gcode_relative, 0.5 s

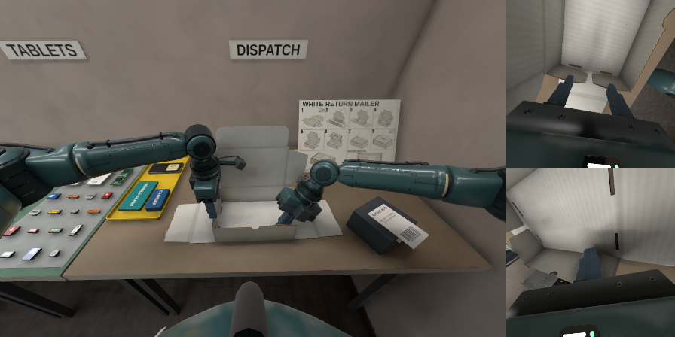R 395 -82 849, -18 49 -85, -2 -87 -49, 0. L 442 105 901, 1 -1 -100, -100 -2 -1, 62. Base. Head -1 38. Camera 113 -2 1288, 79 -1 -61, -2 -100 0

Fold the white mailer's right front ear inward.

T1 G91 G1 X30.1 Y-31.0 Z1.1 A-6.4 B-4.9 C-0.7 S0.0
T2 G91 G1 X0.0 Y0.0 Z0.0 A0.0 B0.0 C0.0 S63.9
